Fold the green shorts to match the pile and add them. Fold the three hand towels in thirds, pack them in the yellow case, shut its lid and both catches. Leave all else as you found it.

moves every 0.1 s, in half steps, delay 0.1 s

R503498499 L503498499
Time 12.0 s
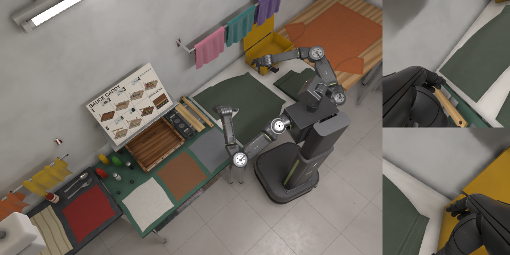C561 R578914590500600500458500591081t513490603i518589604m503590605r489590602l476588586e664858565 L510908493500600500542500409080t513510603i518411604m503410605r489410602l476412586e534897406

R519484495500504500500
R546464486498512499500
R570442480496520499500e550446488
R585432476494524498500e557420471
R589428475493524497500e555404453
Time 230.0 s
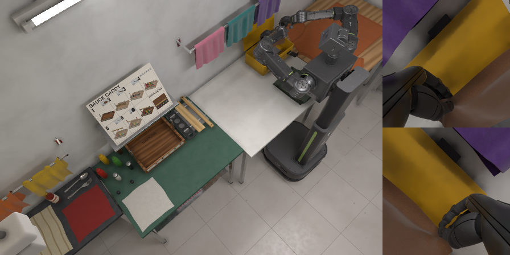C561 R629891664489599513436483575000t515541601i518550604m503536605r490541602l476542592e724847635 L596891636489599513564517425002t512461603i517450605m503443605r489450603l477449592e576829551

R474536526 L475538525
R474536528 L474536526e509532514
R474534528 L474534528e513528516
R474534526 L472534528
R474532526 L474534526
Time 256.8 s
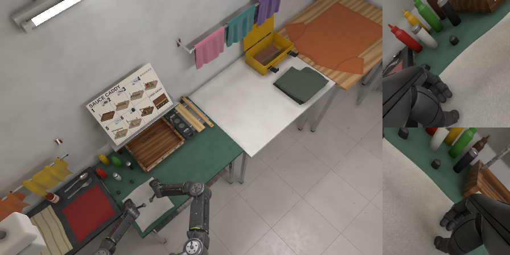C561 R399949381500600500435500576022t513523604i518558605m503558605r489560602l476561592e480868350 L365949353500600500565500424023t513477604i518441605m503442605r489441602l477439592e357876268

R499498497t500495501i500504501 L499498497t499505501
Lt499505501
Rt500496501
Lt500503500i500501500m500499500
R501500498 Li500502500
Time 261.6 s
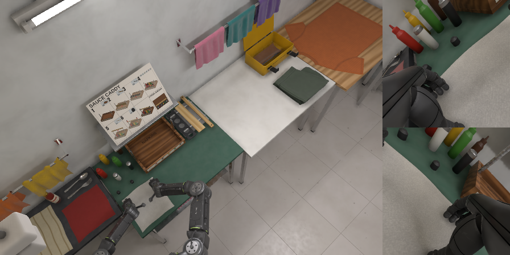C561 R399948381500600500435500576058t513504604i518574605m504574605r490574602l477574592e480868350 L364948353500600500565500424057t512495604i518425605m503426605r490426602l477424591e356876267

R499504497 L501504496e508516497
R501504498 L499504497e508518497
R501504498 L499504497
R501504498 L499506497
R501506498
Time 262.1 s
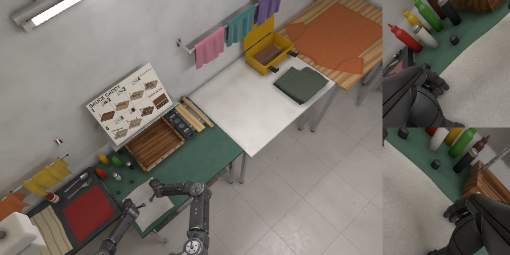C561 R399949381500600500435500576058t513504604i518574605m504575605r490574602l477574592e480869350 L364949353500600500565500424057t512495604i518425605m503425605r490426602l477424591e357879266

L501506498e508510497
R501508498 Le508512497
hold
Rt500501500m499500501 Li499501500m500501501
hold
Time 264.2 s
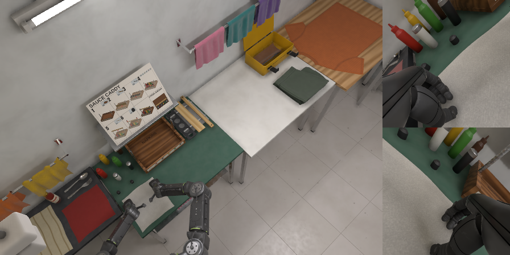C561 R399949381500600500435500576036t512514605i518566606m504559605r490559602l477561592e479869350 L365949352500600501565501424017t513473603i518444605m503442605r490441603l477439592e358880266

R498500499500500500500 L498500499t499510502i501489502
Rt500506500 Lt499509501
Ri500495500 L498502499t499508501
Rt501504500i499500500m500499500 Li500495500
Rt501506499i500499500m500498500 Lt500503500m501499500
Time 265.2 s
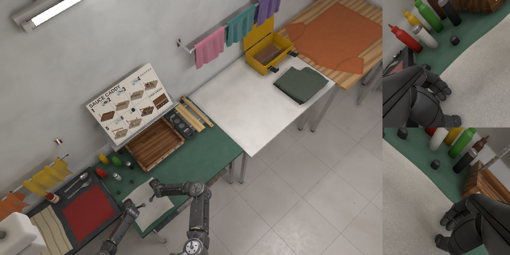C561 R399949381500600500435499576019t513525604i518556605m504558605r490559602l477561592e479869350 L364949353500600501565501424033t512484605i518436606m504439606r490441603l477439592e358880266

Lt501498500i500503500
Rt499493501i500504501 Lt502497500i500504500
Rt499493501 Li500505499m500502500
Rt499493501 Lt502496500i500506499m500502500
Rt500501501i500498501m500497501r500496500l500496500 Lt502495500i500507499
Rt500503500i500496500m500496500r500494500l500495500 Li500503500
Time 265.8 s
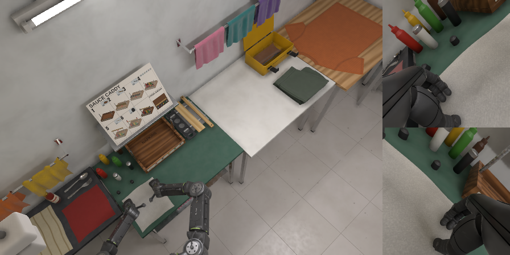C561 R399949381500600500435500576023t513522604i517557605m504559605r490559602l477561592e479869350 L364949353500600501565500424030t512483605i518440605m503440606r490441603l477439592e358881265

Rt500504500i500495500m500495500l500495500 Lt502495500i500500501
Rt500505500i500493500m500495500r500494500l500495500 Lt502495500
Rt500505500m500495500r500494500l500495500 Lt502494500i500499500m500503500
Rt500504500i500491499m500495500r500494500l500495500 Lt503494499
Rt500505500i500489499m500495500r500494500l500495500 Lt503494499
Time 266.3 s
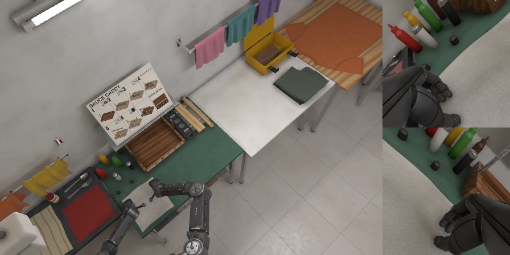C561 R399949381499600501435499576013t513528605i517555607m504551605r490550603l477552592e479869350 L365949353500600500565500424027t512482605i518442606m503442606r490441603l477439592e358881265

R501508496t500505500i500488498m500495500r500494500l500495500 Lt503494499
Rt500505500i500488498m500495500r500495500l500495500 Lt503493499
Rt500505500m500495500l500495500
Rt500502499m500499499
Rt500507498i499488497m500498499 Lm501500500
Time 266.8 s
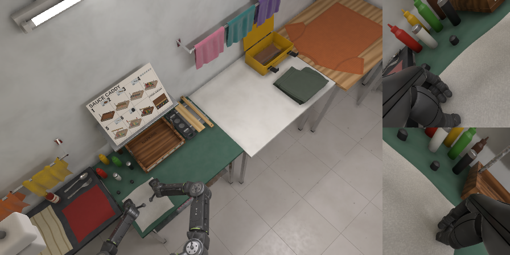C561 R399949381499600501435499576000t513535605i518549607m504543606r490542603l476545592e479869350 L365949352500600500565500424027t512482605i518442605m503442606r490441603l477439592e358881265

Rt501511496i499487496m500497499 Lt503492498i500499500m501500499
Rm500497499
Rt500502499i500493498m500499500 Lm500499500
Ri500494498
Lt499503501
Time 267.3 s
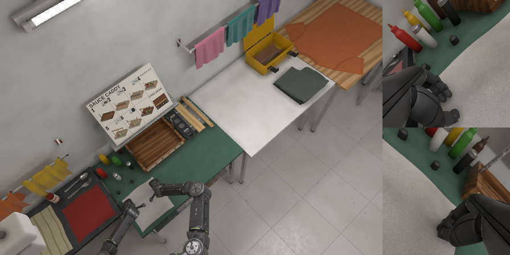C561 R399949381499600500435499576000t513537604i518545606m504543605r490542603l477544592e479869350 L364949353500600501565500424019t515475603i517443605m504442605r490441603l477439592e358881265

Lt498505502m499499501
Rt501506498i499495498m500498499 Lt498505501i500497501m499498501
Rt501510497i499493498m500497499 Lt498506501
Lt498507501
Lt498507501
Rt502508497 Lt498507501i501496501
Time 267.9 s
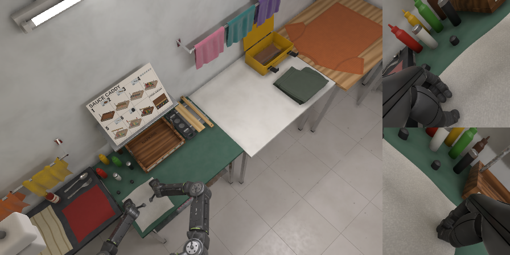C561 R399949381499600500435499576000t512538604i518543606m503542605r490542603l477544592e479869350 L365949353500600501565501424022t514477604i517442605m503442605r490441603l477439592e358881265

Rt502507497i499494497 Lt498507501m500498501
Ri499494498 Lt498508501
Rt502509497i499493497 Lt497508501
Lm500497501
Li501496501
Lt497508501
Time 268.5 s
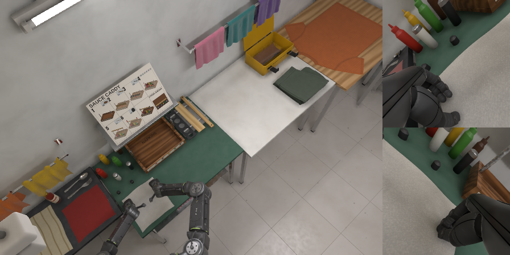C561 R399949381499600500435499576000t512538604i518543606m503542605r490542603l477544592e479869350 L364949353500600501565500424026t513480604i518442606m503441605r490441603l477439592e358881265

Li501495501
hold
Rt501503499i499495499m500499500
Rt501501499i500496499
Li500495500
Rt501505498i500495498m500499499
Rt502510497i499493498m500498499
hold
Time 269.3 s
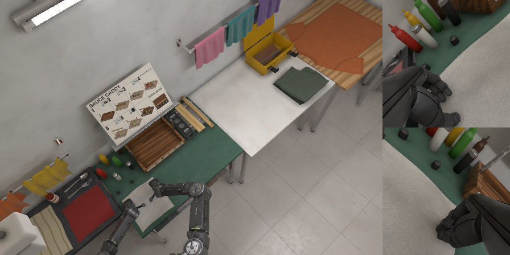C561 R399949381499600500435499576000t512537604i518543606m503542605r490542603l477544592e479869350 L365949353500600500565500424027t512480604i518439605m503441605r490441603l477439592e358881265

Li499499500
Rt502508497 Li499500500
Rt502506498i499494498
Li500501500m500498500
Lt498507501i500502500
Rt501505498i499495498
Li500503500
Lm500501500
Rt502506498i499495498 Li500503500
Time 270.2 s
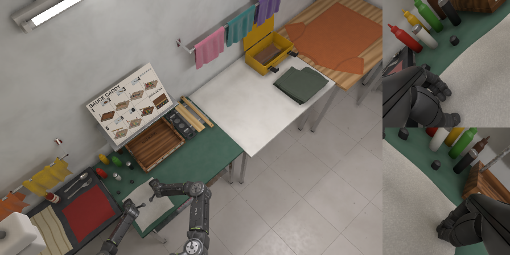C561 R399949381500600500435500576000t512537604i518542605m503542605r490542603l477544592e479869350 L364949353500600500565500424028t512481605i517439606m503440605r490441603l477439592e358881266

Rt502507498 Li500503500
Li500504500m500501500
hold
Rt502505498 Lt499506500
Ri500496499 Li500504499
hold
Rt502507498i499495498 Lt499504500i500505499
Ri499494498
Rt502508497 Lt499503501
hold
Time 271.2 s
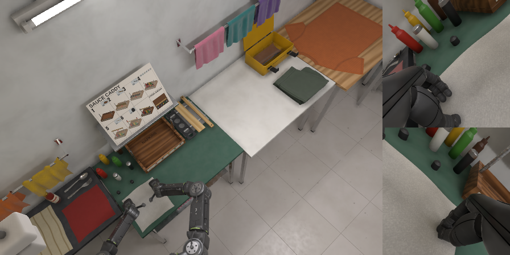C561 R399949381499600500435500576000t512538604i518543606m503542605r490542603l477544592e479869350 L364949353500600501565501424029t512482604i518440606m503441605r490441603l477439592e358881265

Rt502505498i499495498 Lt499502501i500506499
Rt502506498 Li500501500
Ri499494498 Li500497500
Rt502507498 Lt500503500
hold
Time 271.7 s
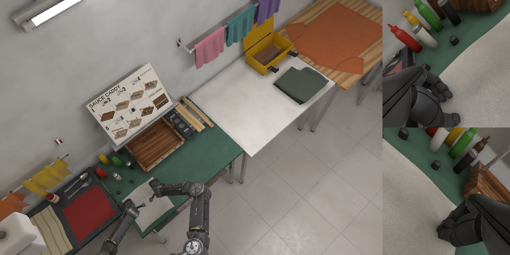C561 R399949381500600500435500576000t512538604i517543606m503542605r490542603l477544592e479869350 L365949353500600500565500424026t512481605i518442605m503441605r490441603l477439592e358881265

hold
Rt502505498i500495498
hold
hold
Rt502506498
Rt502507497i499495498 Lt500502501
hold
hold
Rt502509497i499494498m501497499
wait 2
Ri500494498m500498499
Rt502508497
Ri499495498
Rt502507498
hold
Lt501502500
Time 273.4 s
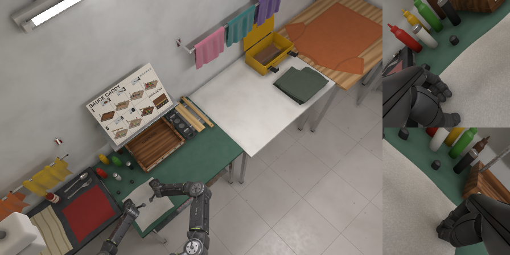C561 R399949381500600500435500576000t511538604i517542605m503542605r490542603l477544592e479869350 L365949353500600500565500424026t512481605i518442605m503441605r490441603l477439592e358881265

Rt502506498
Rt502505498
Ri500495498 Lt501501501
Rt502506498
Rt502507497 Lt501503501i500497501m500498501r500498500l500498500
R497500497t502501500i500501500m500503501r499505501l499504501 L497504497t501510500i500492500m500492500r500493500l500493500
R493496495t501485502i501515502m500512501r499517502l498515503 L493498495t501518500i500487500m500487500r500488500l500488500
R493492495t501471501i500529501m499528502r500525501l500523501 L491496494t501523499i500483500m500483500r500488500l501490500
R496490494t501468501i500529500m500531501r500524499l501525498 L494492493t500521499i500487500m500485500r500491499
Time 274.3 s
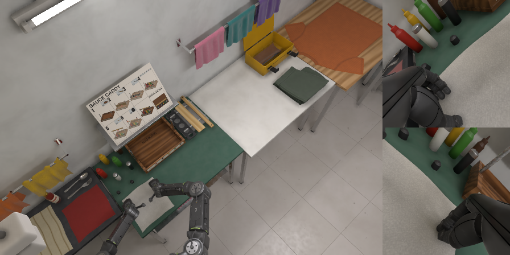C561 R398948381500600500435500576014t512526605i518550607m503554606r489558604l475558595e479869350 L364949353500600500565500424052t514494605i518429605m503430605r490429603l477427592e357881265

Rt501477499i500527497m500520499r501515498 Lt499507499i500496500m500489499l501498500
Rt500490499i499513497r501509498l502508498 Lt499496500i500501500m500499500l500498499
Ri499504499 Lt499493500m500504500
R499498497i500499500l501501500
Lt500497500i500501500m500503500
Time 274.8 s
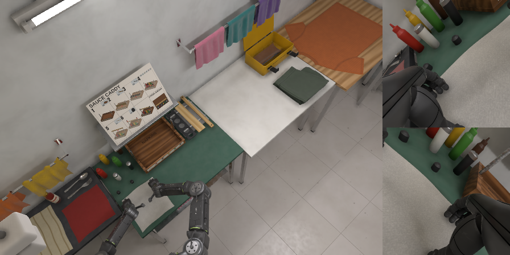C561 R398948381500600500435500576058t512504604i517575605m503574605r490575602l477574592e479868350 L363948352500600500565500424060t513497604i518425605m503424605r490425602l478427592e356881265

Rl500502500
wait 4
L501500498
R501500498
R501502498 L501502498
R501504496 L499502497
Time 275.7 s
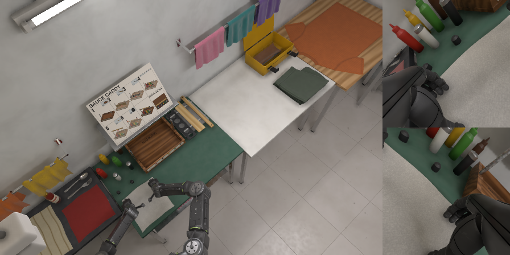C561 R398948381500600500435500576058t512504604i518574605m503574605r490575602l478575592e479868350 L364948352500600500565500424057t513496604i518426605m503425605r490425602l478427592e356881265

R500504496 L500504496
R500504496 L500504496
R499504497 L500506496
R501504498 L499506497
hold
